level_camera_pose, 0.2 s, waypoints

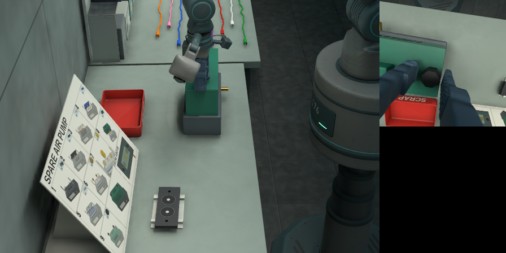R 7 969 1467, 1 100 0, -16 0 -99, 41. Camera 1146, -1 60 80, 100 2 0
R502742617501600500484500401041

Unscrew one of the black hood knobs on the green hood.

R499742618500600500436500423041
